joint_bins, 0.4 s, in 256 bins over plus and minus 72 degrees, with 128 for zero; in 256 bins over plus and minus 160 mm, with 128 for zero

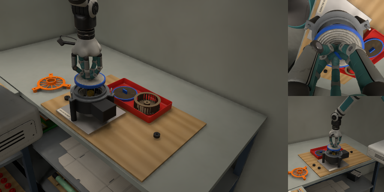R joints -18 33 110 0 37 47, 537 155 188, 0 0 -100, 87 -49 0, 10, tips 0 -12 145, 9 -3 146, 9 10 146, -9 10 145, -7 -2 147. Torso joints 849. Base. Camera -59 -485 652, 71 46 -53, 58 -81 7

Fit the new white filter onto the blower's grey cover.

128 130 128 128 126 128 0 128 128 128 128 127 129 127 129 128 129 129 128 129 127 128 128 128 128 128
